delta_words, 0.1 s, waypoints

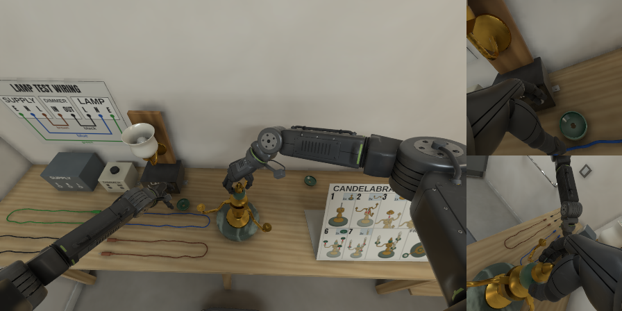R 20 540 337, 4 100 -1, -98 3 -20, 37, tips 13 15 104, 20 64 105, 6 64 105, -8 34 56, -18 33 50. L -243 702 394, 30 95 6, 22 -1 -97, 70, tips 12 2 105, 20 -80 105, 5 -80 106, -8 -34 55, -18 -32 50. Base. Head 3 49. Camera 1583, 0 75 66, 100 0 0

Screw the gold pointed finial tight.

R left 1 near 1 ccw 13 tipleft 1 open 1t501500500i500500500m500500500r500500498l500500500 L left 1 near 1 close 1t500500500i500500500m500500500r500500499l500500499 B500500500 E496499
